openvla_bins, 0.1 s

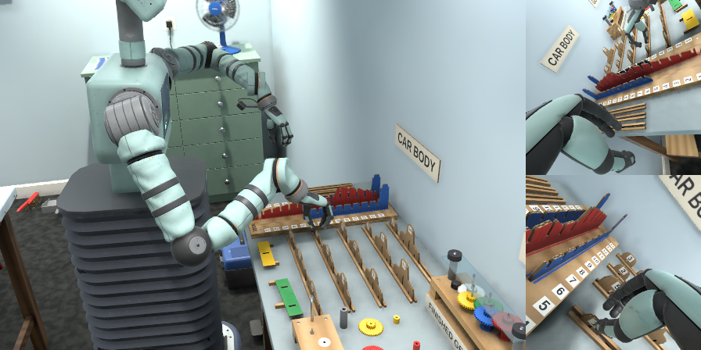R 146 134 1352, 9 90 44, 98 -15 10, 12, tips 13 27 105, 18 52 105, 4 52 105. L 52 -106 1625, 5 90 44, -75 -25 61, 30, tips 12 -18 105, 18 -60 106, 4 -61 105. Base. Camera 751, -5 -90 -43

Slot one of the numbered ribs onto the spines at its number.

128 130 129 128 128 128 39 128 128 128 128 128 128 128 128 128 128 128 128 128 128 128 95 128 128 128 128 128 128 128 128 128 128 128 128
